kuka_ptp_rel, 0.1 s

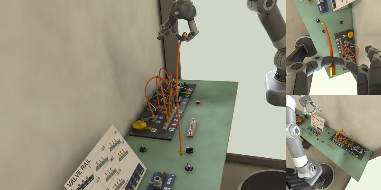R joints -41 26 -6 45 -56 132 5, 552 319 636, 16 -10 -98, 92 -33 19, 0, tips 0 -15 159, 30 95 177, 0 8 162, -30 94 176. Torso joints 879. Base. Camera 277 1547 1019, 33 -83 -46, -94 -31 -12

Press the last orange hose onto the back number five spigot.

PTP_REL {A1 -1.17, A2 -1.61, A3 0.58, A4 2.56, A5 -0.64, A6 -0.78, A7 -1.57}
GRIP(0.0)
